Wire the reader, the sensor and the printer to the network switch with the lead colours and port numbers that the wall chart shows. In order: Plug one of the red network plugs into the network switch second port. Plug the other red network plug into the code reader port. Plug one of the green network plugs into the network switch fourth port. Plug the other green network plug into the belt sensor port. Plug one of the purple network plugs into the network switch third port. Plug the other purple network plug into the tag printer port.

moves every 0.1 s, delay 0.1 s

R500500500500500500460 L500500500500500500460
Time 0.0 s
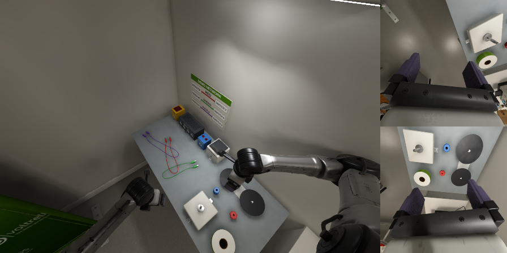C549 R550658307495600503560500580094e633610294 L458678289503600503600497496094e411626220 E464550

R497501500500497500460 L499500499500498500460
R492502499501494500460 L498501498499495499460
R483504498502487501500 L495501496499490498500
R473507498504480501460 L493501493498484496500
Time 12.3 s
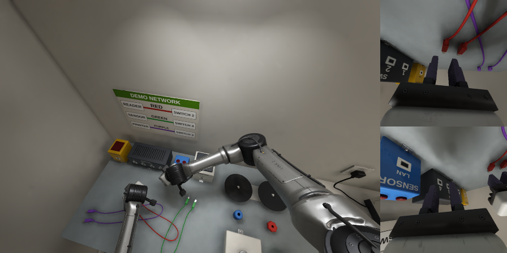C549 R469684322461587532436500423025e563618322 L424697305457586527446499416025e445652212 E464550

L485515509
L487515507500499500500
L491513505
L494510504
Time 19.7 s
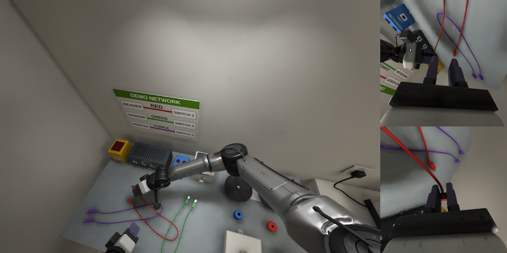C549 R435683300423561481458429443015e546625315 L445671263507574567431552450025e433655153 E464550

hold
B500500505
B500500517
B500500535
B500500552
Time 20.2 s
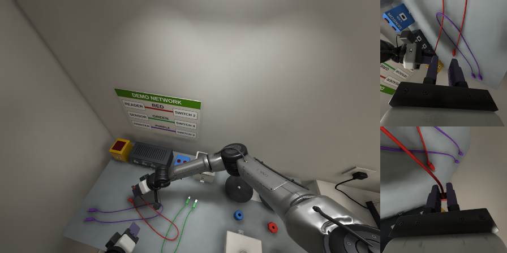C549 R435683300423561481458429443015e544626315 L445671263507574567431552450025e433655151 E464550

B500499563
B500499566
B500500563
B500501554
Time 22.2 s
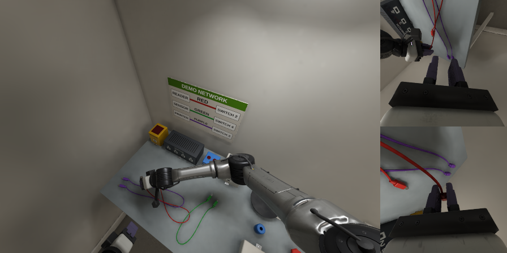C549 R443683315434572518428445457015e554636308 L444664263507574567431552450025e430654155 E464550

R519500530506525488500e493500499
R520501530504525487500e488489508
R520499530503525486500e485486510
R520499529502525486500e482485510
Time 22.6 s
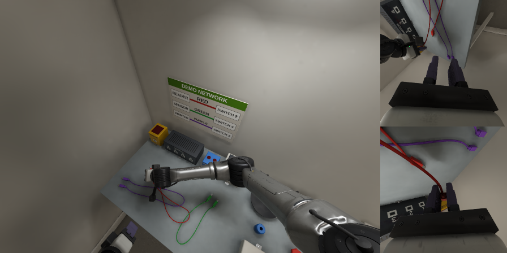C549 R451683327458580543409461483015e550634310 L445664263507574567431552450025e431654155 E464550

R520500526500524486500e480481511
R520499526499524486500e478477513
R521498527498525486500e477475512
R521499526497525487500e476475510
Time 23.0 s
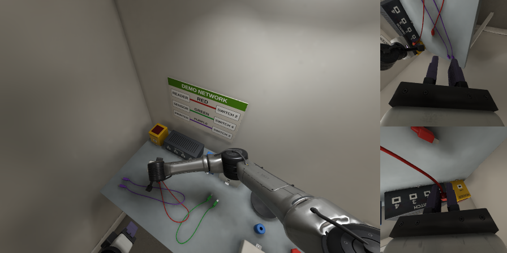C549 R459683338491584553403480516015e542625314 L445664263507574567431552450025e431654155 E464550

R519498523496523488500e477479506
R517498521496520489500e480486502
R512499514497514492500
R507500509498509495500
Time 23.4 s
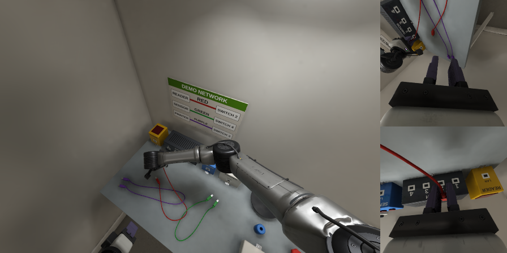C549 R467682348521586547411497546015e534619316 L445664263507574567431552450025e431654155 E464550

R503500503499505498500
hold
R501499501500500500500
R501500501
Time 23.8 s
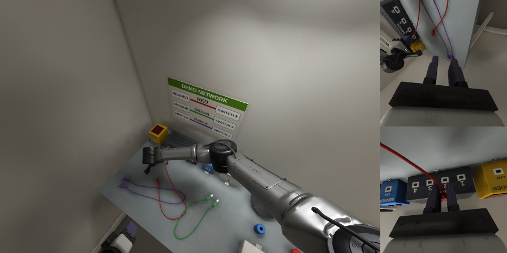C549 R468682349526586544414500551015e533619315 L445664263507574567431552450025e431654155 E464550

R500500500
hold
R500501500
R500507501
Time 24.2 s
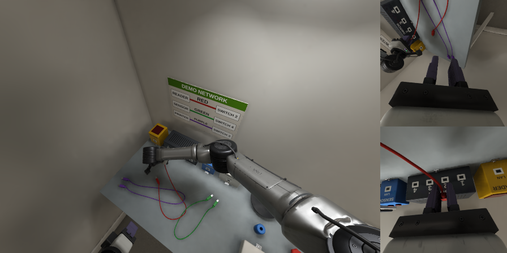C549 R468682349526586544414500551015e533619315 L444664263507574567431552450025e431654155 E464550

R501515502
R503529503
R505540505
R507539509e489509488
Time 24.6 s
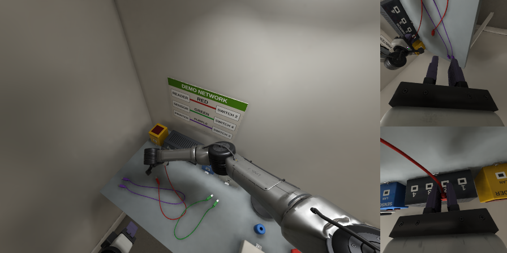C549 R469691350526586544414500551015e530622311 L444664263507574567431552450025e431654155 E464550

R508529513e490503492
R507514514
R506505511
R505500509
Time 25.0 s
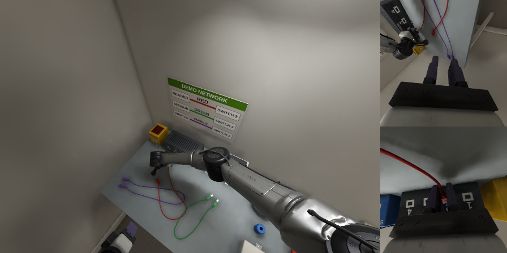C549 R472701355526586544414500551015e528623309 L444664263507574567431552450025e431654155 E464550

R505500508
R504500507
R503500505
R502500503
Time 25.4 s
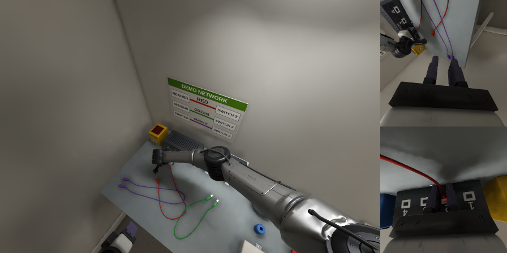C549 R474701358526586544414500551015e528623310 L444664263507574567431552450025e431654155 E464550

hold
hold
R503500506
R505500510
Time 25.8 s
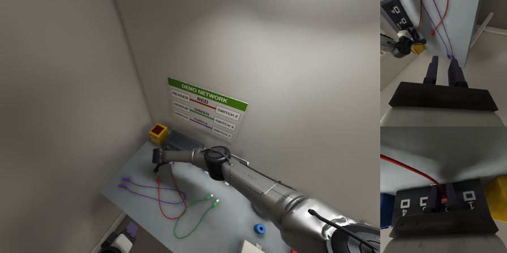C549 R474701359526586544414500551015e528623310 L444664263507574567431552450025e431654155 E464550

R507500512
R507500513
R508500513
R507500512
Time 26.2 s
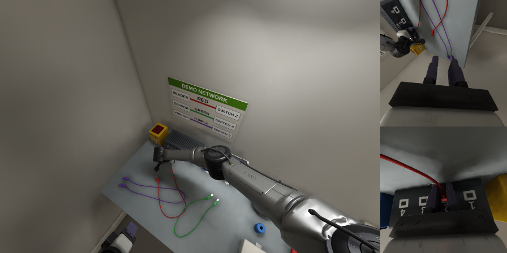C550 R475701361526586543414500551015e529622311 L444664263507574567431552450025e431654155 E464550

R503500505
R501500501
R500500501
hold
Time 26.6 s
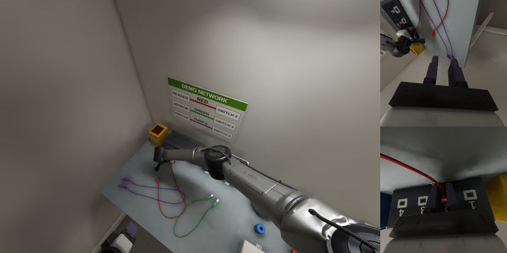C549 R475701360526586544414500551015e529622311 L444664263507574567431552450025e431654155 E464550

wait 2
R500500500
R500500500500499500510
hold
R500500499500500500500
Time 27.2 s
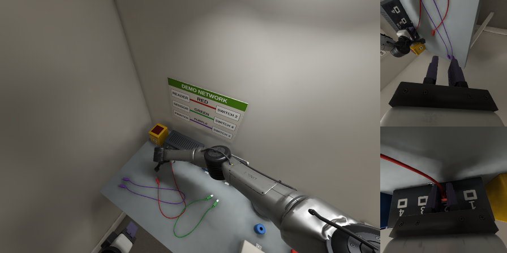C549 R475701360526586544414500550015e529622311 L445664263507574567431552450025e431654155 E464550

hold
hold
hold
R499499500 L499500500
R498493498 L496500500500500499500
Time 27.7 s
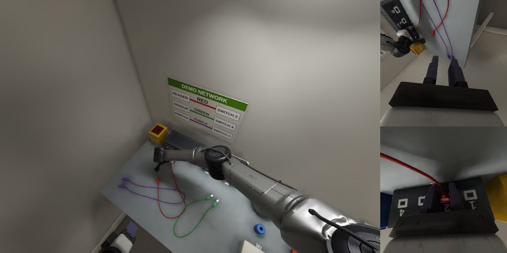C549 R475701360526586544414500551025e529622311 L445664263507574567431552450025e431654155 E464550

R496485494500499500500 L492500499501500499500
R491473486500497500500 L485499498502500498500
R485466478500493500500 L478499496502500498500
R478471468500486500500 L470499495502500497500
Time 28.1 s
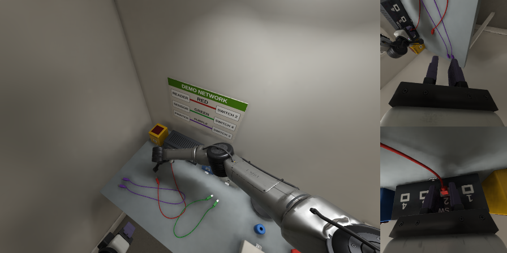C549 R473693356525586545412500548025e533619315 L440664262509572568432555451025e427652152 E464550

R472481461500480500500 L464499494503500496500
R469489456500476500500 L461499493504500495500
R469491456500476500500e493501497 L461499493504499496500
R469491457500476500500e491501496 L462499494504499496500
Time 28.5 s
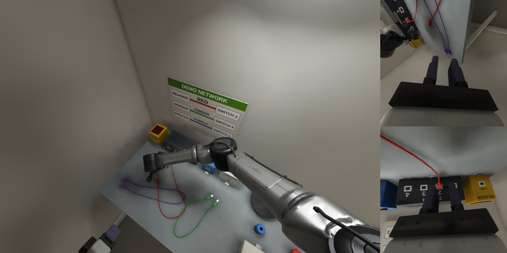C549 R461685340510586551402500521025e533617316 L426663260513569571436560453025e419645146 E464550

R470492457500475499500e489499495 L465499495503500496500
R470492457500475500500 L470498496503500497500
R469492456500475500500 L476499497502500498500
R470493456500476500500 L485500497502500498500
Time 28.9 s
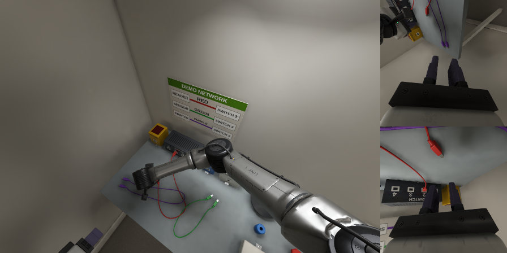C549 R449682323492586551401500486025e527616314 L412663258516565575439566456025e413639142 E464550

R470494456499476500500 L491500498
R470493456499476500500 L496500499
R470493457500476500500
R471494458500477500500 L500500500
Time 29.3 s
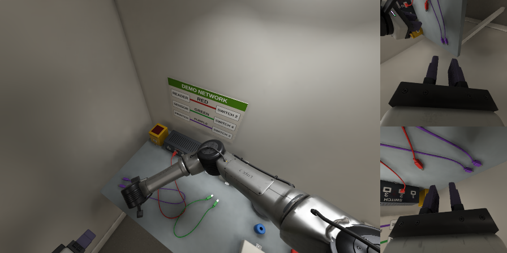C549 R436679304476586545412500453025e519614310 L408663257517564575440567457025e412638142 E464550

R475495462500479500500e484499489
R482496472500484500500
R489497483500490500500
R495499493
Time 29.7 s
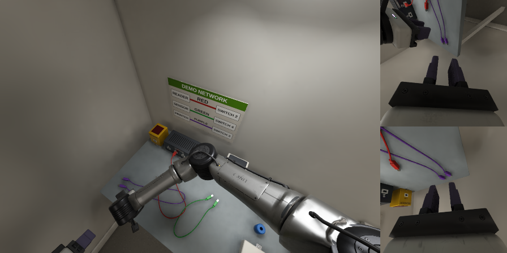C549 R427677290465586538427500431025e514614307 L408663257516564575440567457025e412638142 E464550

R498500498
hold
hold
B500500499
B500500490
